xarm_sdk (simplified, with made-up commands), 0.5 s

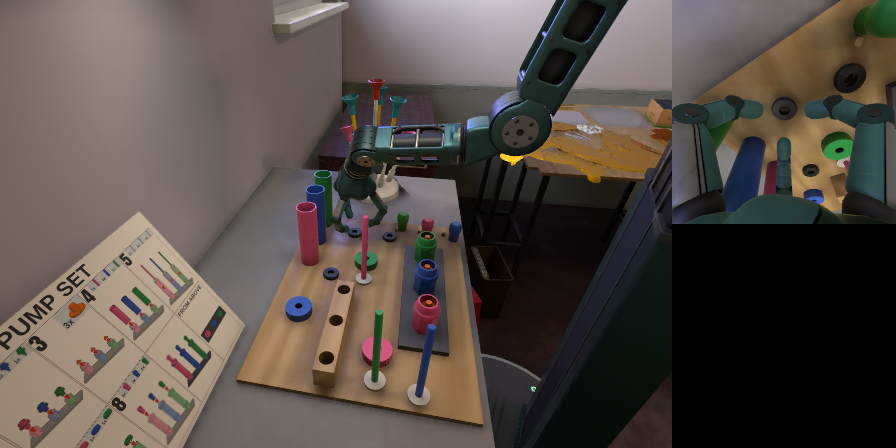R 455 34 40, -1 0 -100, -77 64 1, 52, tips 0 -35 140, 30 17 139, -30 17 140. Base. Camera 99 685 549, 44 -70 -56, -85 -52 -2
arm.set_servo_cartesian([454.7, 34.3, 40.2, 179.7, -0.2, -129.8])
arm.set_gripper_position(301)
arm.move_thumb(0.0, -34.6, 139.7)
arm.move_index(29.6, 17.1, 139.5)
arm.move_middle(-30.0, 17.3, 140.0)
base.move(0.0, 0.0, 0.0)

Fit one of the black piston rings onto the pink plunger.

arm.set_servo_cartesian([454.9, 34.6, 31.0, 179.9, 0.0, -129.7])
arm.move_thumb(0.0, -34.7, 139.6)
arm.move_index(29.9, 17.1, 139.4)
arm.move_middle(-30.6, 17.5, 140.3)
base.move(-0.1, 0.0, 0.0)
